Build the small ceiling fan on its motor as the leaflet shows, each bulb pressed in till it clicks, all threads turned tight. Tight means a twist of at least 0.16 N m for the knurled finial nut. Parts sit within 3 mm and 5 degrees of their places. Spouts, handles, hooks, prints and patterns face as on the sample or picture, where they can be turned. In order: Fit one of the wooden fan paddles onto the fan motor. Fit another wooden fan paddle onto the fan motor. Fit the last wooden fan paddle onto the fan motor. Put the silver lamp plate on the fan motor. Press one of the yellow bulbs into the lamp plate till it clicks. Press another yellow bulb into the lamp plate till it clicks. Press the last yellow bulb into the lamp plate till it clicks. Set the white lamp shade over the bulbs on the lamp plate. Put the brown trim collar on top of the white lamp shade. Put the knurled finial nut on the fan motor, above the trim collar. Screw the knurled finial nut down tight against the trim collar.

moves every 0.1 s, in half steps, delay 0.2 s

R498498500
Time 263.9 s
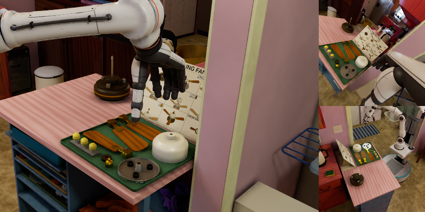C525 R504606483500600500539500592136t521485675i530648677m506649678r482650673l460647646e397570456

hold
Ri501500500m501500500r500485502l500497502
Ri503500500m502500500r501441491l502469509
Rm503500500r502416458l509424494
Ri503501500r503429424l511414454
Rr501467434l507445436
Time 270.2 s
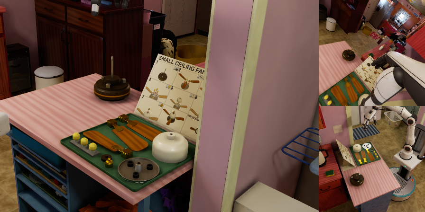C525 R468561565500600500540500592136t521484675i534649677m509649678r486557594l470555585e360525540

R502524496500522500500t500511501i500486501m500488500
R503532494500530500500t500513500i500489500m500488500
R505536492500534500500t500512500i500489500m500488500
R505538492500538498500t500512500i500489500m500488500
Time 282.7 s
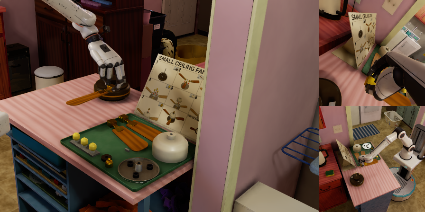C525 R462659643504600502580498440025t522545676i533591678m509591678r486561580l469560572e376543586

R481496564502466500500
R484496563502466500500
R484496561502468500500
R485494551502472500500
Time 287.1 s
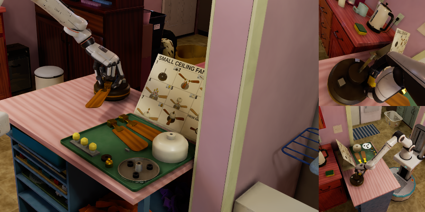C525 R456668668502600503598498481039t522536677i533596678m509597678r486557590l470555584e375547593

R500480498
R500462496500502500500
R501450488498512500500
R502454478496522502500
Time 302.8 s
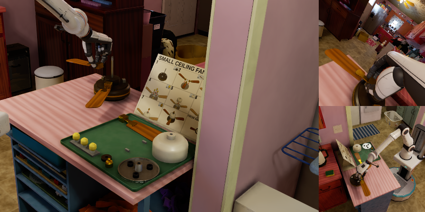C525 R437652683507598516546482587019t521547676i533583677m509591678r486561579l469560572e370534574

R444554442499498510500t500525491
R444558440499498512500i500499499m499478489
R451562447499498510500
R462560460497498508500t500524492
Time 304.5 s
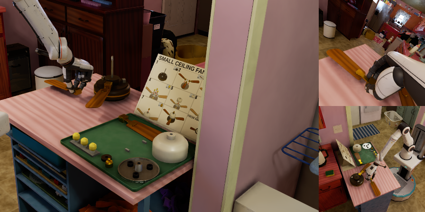C525 R419675665496599515545488589019t522547676i533584677m508591677r486561579l469560572e371534574

R500530498
R500526500
R498520500
R498516498t499523492m499481491
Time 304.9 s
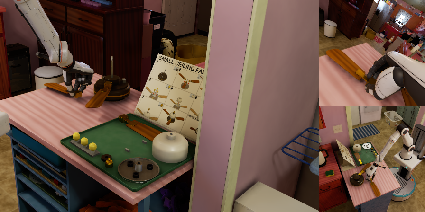C525 R419681665495599515544489589019t522547676i533584676m509591677r486561579l469560572e374537578

Rt500508498i500499500m500493498
Rt500499500i500501500m500501500
Rt500498500i500502500
Rt500498500i500503500m500501499
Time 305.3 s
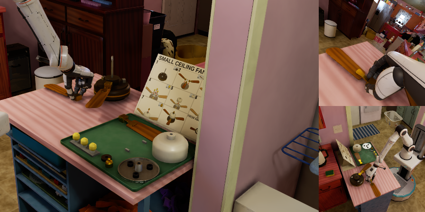C525 R419683665496599515544488589020t522546676i533584677m509592678r486561579l469560572e375538579

Rt500498500m500501500
Rt500493500i500508501m500505500r500499502l500499502
Rt499491500i500513501m500509500r500496504
Ri500514501m500507500r500497509l501497507
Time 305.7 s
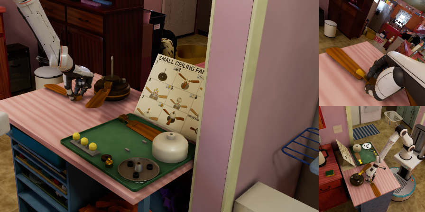C525 R419684665496599515544488589026t522543676i533586676m509594677r486561579l469560572e375538579

Ri500508501m500502500r500499506l502496506
Rt500497501i500501501m500497501r500500504l501498507
Rr500500503l500500504
Rl500501504
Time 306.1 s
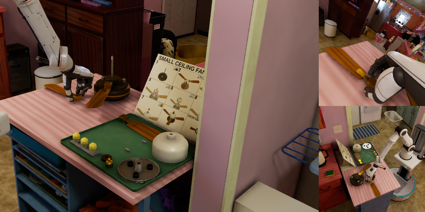C525 R419684665496599515544488589044t521536676i533600678m509601677r486557587l469556578e375538579

Rr500500503
Rr500500503l501500502
Ri500499500r500500503l501499501
R498492500496498504500r500500503l501499501
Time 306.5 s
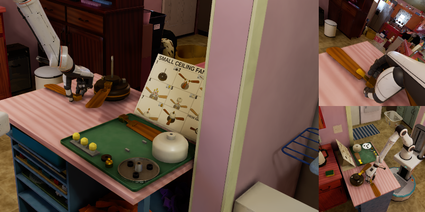C525 R419684665496599515544489589042t521535677i533599678m509598678r486557591l469556584e375538579

R498486502491496509500
R500482502491498509500t500501500
R502482500491500507500t500501500
R502482500489502505500
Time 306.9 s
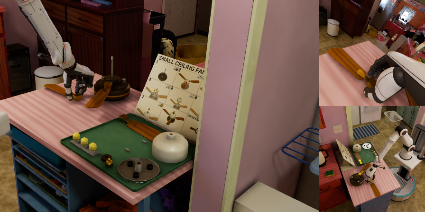C525 R418682665491599510543495590043t521534677i533598678m509598678r486557594l470555585e375538578

R502482502491502505500
R502484500491500507500
R502486498489502505500
R502490498488508499500
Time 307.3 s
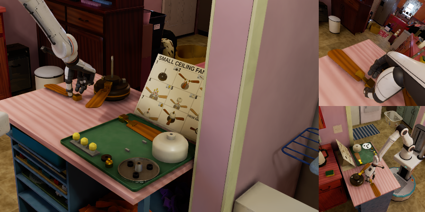C525 R419678665486599503544503590042t521535677i533598678m509598678r486557594l470555585e374537578

R498490500490510497500
R498490502490510497500
R500490500490508495500
R500490500493506493500
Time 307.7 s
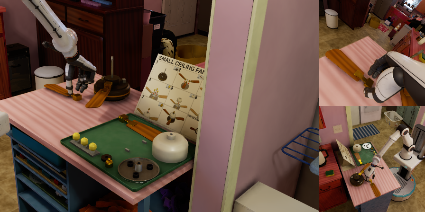C525 R419676665487599496549510586042t521535677i533598678m509598678r486557594l470555585e372536578

R498492500493506493500
R498494498493506493500
R500496498493506491500
R498496500493506489500
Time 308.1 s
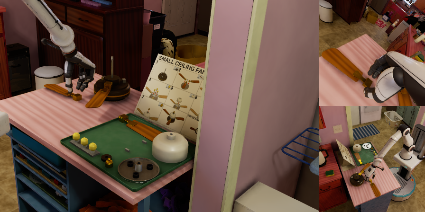C525 R419675665491599491554512583042t521535677i533598678m509598678r486557594l470555585e369535578

R498494500493506489500
R498496498495504487500
R500498498495502485500
R498498500495502485500
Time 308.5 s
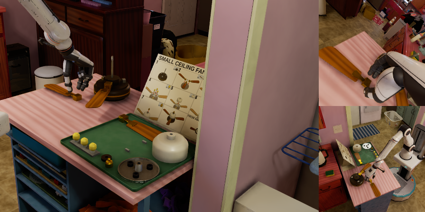C525 R419674665499599487558511580042t521535677i533598678m509598678r486557594l470555585e367535579

R498498500496504483500
R496498500496504481500
R498498500496504479500
R498498500496504478500
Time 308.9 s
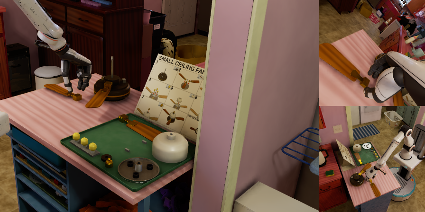C525 R419674665510598483561507579042t521535677i533598678m509598678r486557594l470555585e364535581

R496500500496502479500
R496500500495502485500
R500500500497502490500
hold
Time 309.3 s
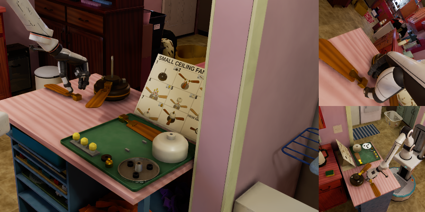C525 R419674666523595480564500577042t521535677i533598678m509598678r486557594l470555585e361536583

hold
hold
hold
R498510496
R498522496
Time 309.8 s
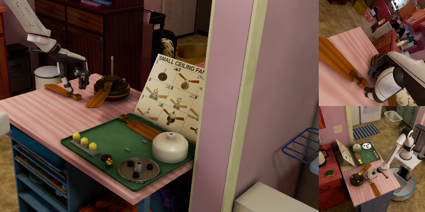C525 R420674666525595480564499577042t521535677i533598678m509598678r486557594l470555585e360536584

R500530496
R500532498
R500528498
R498520498
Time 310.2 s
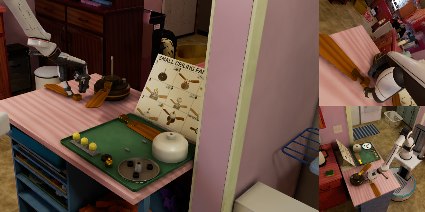C525 R420680665525595479564500577042t521535677i533598678m509598678r486557594l470555585e362539588

R500508498
R500502498
hold
hold
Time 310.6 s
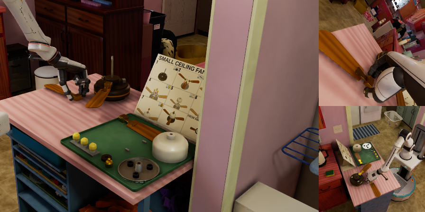C525 R420683666525595480564499577042t521535677i533598678m509598678r486557594l470555585e363540590

Ri501500500
hold
hold
R500500496
Ri500501500
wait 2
R500500496t500503499i500499500m500498499
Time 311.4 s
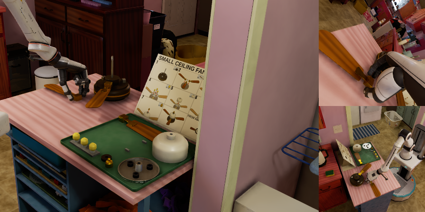C525 R420683666525595480564499577042t521535677i534598678m509598678r486557594l470555585e363540590

R503500494t500509498i499496499m499495498r500500498l500500498
Rt501521495i499490498m499490497r500500496l500500496
Rt503532490i498484496m499485495r500500496l501500496
Rt504533488i498483495m499484494r500500496l501501496
Rt503525491i498487496m500487495r500500496l501501496
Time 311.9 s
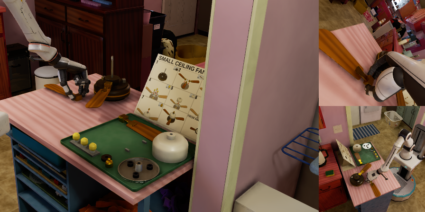C525 R420684665525595480564499577026t522546675i533593677m509593677r486557590l470555581e363540589

Rt502527491i498485496m500485495r500500496
Ri498484496r500501496l500501497
Rt503529489i498483495m499483494r500501496l500501497
Rt503531489r499501496l500501497
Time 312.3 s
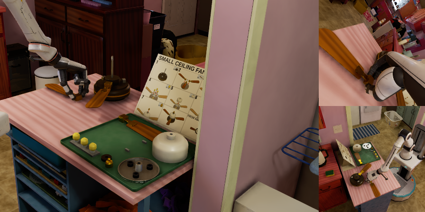C525 R420684665525595480564499577025t522546675i533592677m509592677r486557586l470557577e363540589

R500496498t503532488i498483495r499501496l500501497
R500484498t503533488i498482495
R500470498t503534487m499483493r500502498l500501498
R500452498l500501499
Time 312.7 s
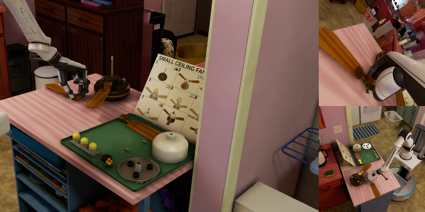C525 R420683665525595480564499577025t522546675i533592677m509592677r486558581l469558574e363540589

R502440500
R506430505r499502499
R509432509
R509446509500500502500
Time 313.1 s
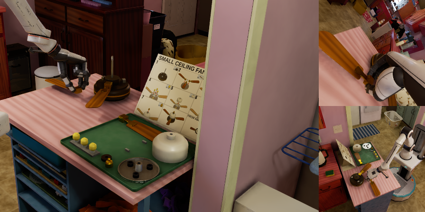C525 R421670666526595480564499577025t522546675i533592678m508592677r486560580l469559572e360535582

R506468503
R504482500
hold
hold
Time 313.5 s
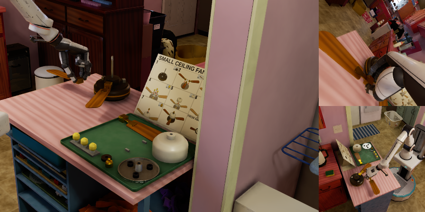C525 R422662667525595480564500577025t522546675i533592678m508592677r485561580l469559572e359533578

R511494509
R526486525
R544478541
R559472554502498502500
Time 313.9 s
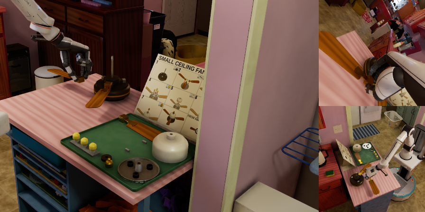C525 R424662669525595480564500577025t522546675i533592678m508592677r485561580l469559572e359533579

R566470561
R570468565504498500500
R566476561
R559488552504498498500
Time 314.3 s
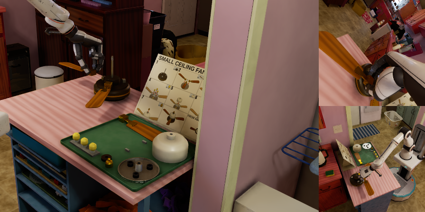C525 R439656683524595480563501577025t522546675i533592678m508592677r485561580l469559572e367540587

R537508532t502533487
R515520514
R502514502
R498504498
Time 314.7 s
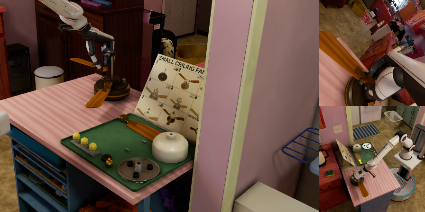C525 R448657691524595481563500578025t521546675i533592678m508592677r485561580l469559572e372546593

hold
R498498498502500500500
R500500498
R500510496
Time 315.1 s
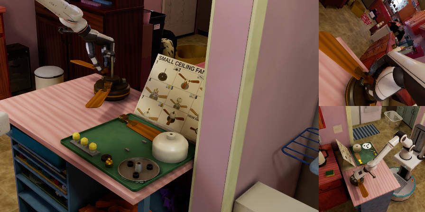C525 R447658691524595482563499578025t521546675i533592678m508592677r485561580l469559572e372546593

R498522496
R498526498502502500500
R498522498
R500518498
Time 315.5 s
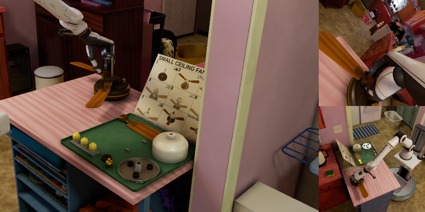C525 R447661691524595482563499578025t521546675i533592678m508592677r485561580l469559572e372547594

R500518498
R500518498
R498514498
R498506498
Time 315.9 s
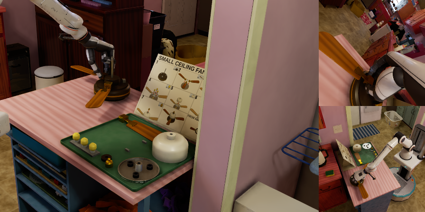C525 R448667691524595482563498577025t521546675i533592678m508592677r485561580l469559572e373549596

hold
hold
R492500495500494500500
R485500490500490500500
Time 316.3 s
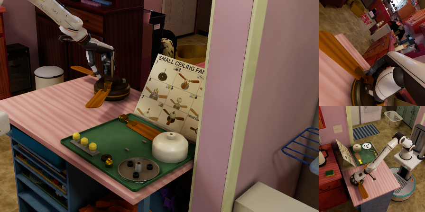C525 R448667691524595483563498577025t521546675i533592678m508592677r485561580l469559572e373549596

R479500486500490502500
R477500486500488502500
R477500486500488500500
R476500483500490500500
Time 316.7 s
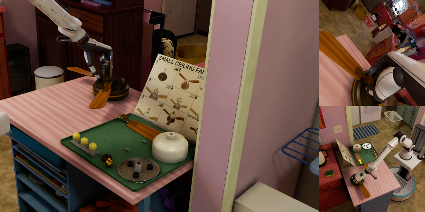C525 R444667690525596485557498582025t520546675i533592678m508592677r485561580l469559572e372546594

R476500481500490502500
R478498484500488502500
R478498484498488502500
R478500484498490502500
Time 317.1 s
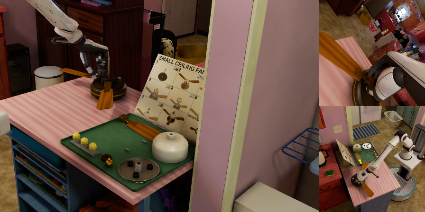C525 R441667688527595487550498586025t519546675i533592678m508593677r485561580l469559572e371544591

R480498484500492502500
R482498484500492502500
Rt507532488i498483494m500480492
hold
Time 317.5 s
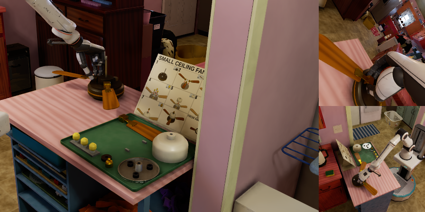C525 R436667685528596489542498591025t518546675i533591678m508594677r485561580l469559572e370541588

hold
hold
Rt508533487m498480492
hold
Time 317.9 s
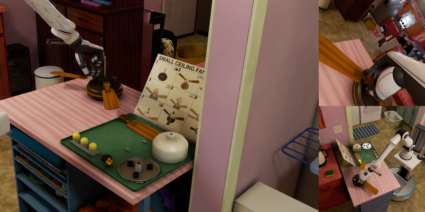C525 R436667685527596489541498591025t518546675i533590677m510593677r485561580l469559572e370541588

hold
hold
hold
Rt509534487
hold
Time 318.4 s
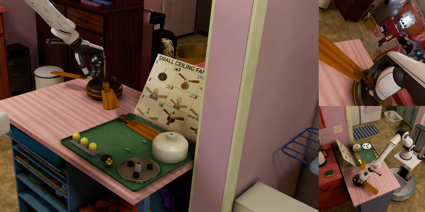C525 R436667685527596489541498591025t519546675i533590677m509593677r485561580l469559572e370541588

hold
hold
hold
hold
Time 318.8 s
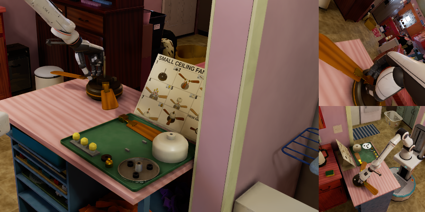C525 R436667685527596489541498591025t520545675i533591677m509593677r485561580l469559572e370541588

hold
hold
hold
hold
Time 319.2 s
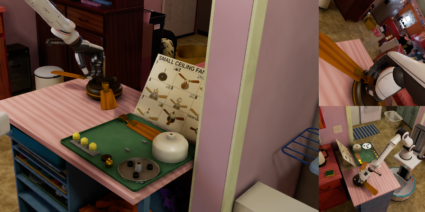C525 R436667685527596489541499591025t520545675i533591677m509592677r485561580l469559572e370541588

hold
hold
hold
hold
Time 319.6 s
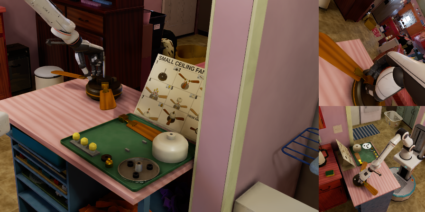C525 R436667685527596489541499591025t521545675i533591677m509592677r485561580l469559572e370541588

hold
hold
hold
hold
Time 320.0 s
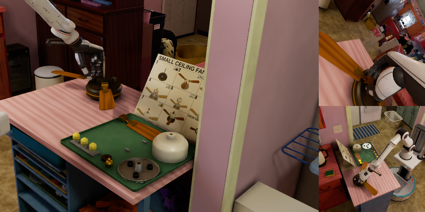C525 R436667685527596489541499591025t521545675i533591677m509592677r485561580l469559572e370541588

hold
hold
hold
R499498506
